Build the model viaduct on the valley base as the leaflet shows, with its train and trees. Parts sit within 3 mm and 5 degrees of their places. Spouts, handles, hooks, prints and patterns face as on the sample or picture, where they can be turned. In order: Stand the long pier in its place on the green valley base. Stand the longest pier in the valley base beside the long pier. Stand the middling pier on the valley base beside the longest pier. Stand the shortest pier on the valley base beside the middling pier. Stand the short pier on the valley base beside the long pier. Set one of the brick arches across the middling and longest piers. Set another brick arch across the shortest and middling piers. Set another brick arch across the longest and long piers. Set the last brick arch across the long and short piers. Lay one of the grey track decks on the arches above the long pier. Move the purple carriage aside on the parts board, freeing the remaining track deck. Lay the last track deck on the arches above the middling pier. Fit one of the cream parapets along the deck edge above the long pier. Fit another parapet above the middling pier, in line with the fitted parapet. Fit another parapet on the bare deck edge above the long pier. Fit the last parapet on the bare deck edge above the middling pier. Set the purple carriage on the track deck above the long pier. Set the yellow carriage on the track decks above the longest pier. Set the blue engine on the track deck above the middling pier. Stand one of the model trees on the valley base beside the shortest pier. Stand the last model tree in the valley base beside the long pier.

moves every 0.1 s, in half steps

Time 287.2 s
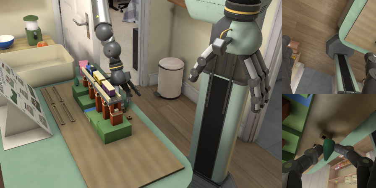C532 R489668502525592469547517587016t500482644i523592638m500515646r477593637e453547576 L548570371500600500423500564126t500576645i523426647m500426647r477426647e617482397

hold
R502494501i500496503r500495503
R502488501i500495503r500497502
R502474501
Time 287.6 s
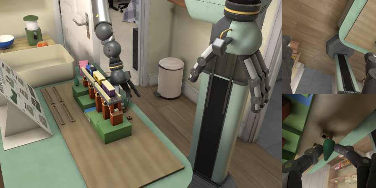C532 R489667503525592469547517587016t500482644i523587641m500515646r477587641e454547577 L548570371500600500423500564126t500576645i523426647m500426647r477426647e617482397

R501458498i500499500r500498501
R501438498i500499500r500499500
R500422497i500498501
R494406491500496500500i500496502r500498501
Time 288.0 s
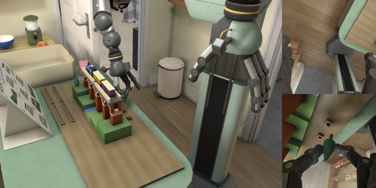C532 R488654502524592469547517587016t500482644i523584642m500515646r477585642e456542583 L548570371500600500423500564126t500576645i523426647m500426647r477426647e617482397

R493398487500488500500i500496502r500496502
R487398480500478500500
R483402477500470500500
R481414473500464500500i500498501r500498501
